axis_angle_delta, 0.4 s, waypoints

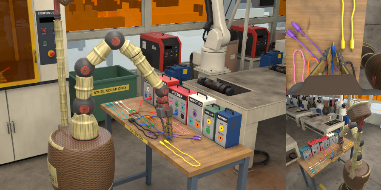R 484 -207 32, 7 -18 -98, -100 -7 -5, 14. Base. Camera -619 -1742 958, 49 81 -34, 86 -51 1

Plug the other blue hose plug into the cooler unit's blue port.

position: -0.3 1.7 14.5; rotation: -0.03 0.08 1.00 8.6; gripper: 0.0
base: 0.0 0.0 0.0
